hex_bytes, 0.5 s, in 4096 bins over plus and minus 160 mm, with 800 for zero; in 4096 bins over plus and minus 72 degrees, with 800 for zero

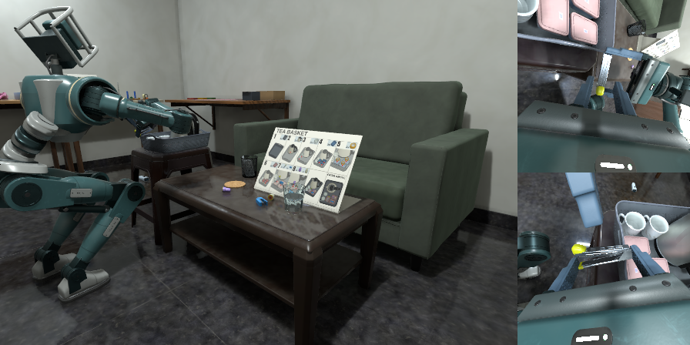R -607 187 1547, -46 67 59, 51 -34 79, 92. L -658 144 1565, 72 67 -19, 46 -66 -59, 36. Base. Camera 817, 0 26 96, 100 1 0

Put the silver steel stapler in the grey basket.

80D80580980080080030B7FE8018C67FC7FD7FCABF800800800
